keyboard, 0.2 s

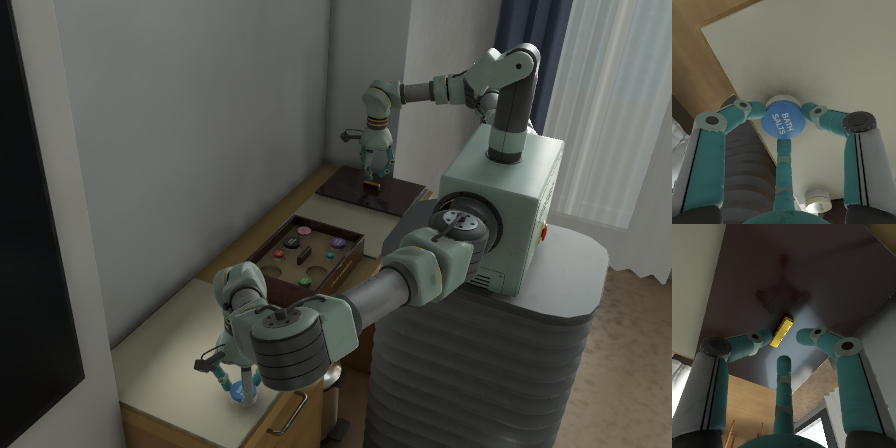R 155 914 1777, 0 100 0, 42 0 91, 32, tips 0 -24 147, 21 12 146, -20 12 147. L -128 944 927, 0 100 0, -97 0 23, 44, tips 0 30 146, 27 -15 146, -26 -15 146. Base. Camera 985, 3 52 85, 100 -5 0

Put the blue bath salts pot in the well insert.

L> r17 x15
